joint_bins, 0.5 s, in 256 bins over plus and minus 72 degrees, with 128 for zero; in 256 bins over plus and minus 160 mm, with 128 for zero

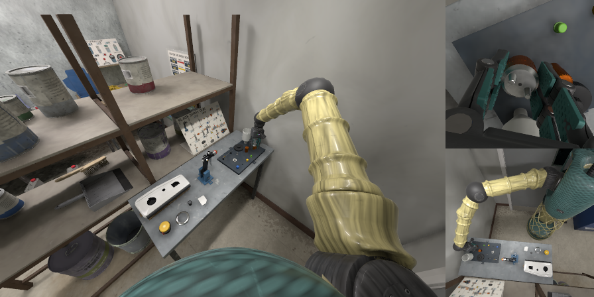R joints 108 32 12 63 -26 -47 1, 874 -540 58, 0 5 -100, 17 99 4, 39. Torso joints 762. Base. Head -19 42. Camera 130 -28 801, 70 -24 -67, -32 -95 0

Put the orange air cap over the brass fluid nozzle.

123 145 162 124 135 99 62 0 127 128 128 128 128 128
